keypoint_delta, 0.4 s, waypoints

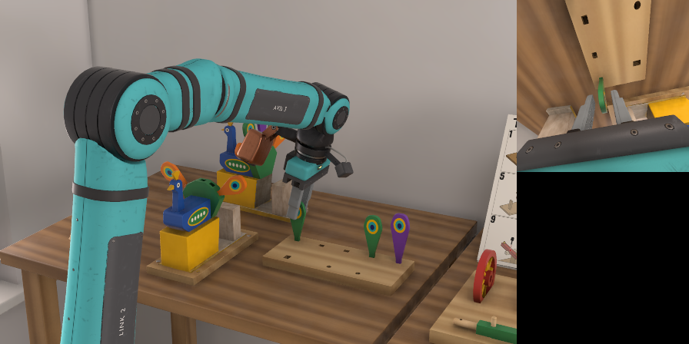R 69 657 1612, -21 97 12, -50 0 -87, 30. Base. Camera 745, -1 34 94, 100 1 0

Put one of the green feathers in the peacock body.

R499501500486501473515501525 B500500500
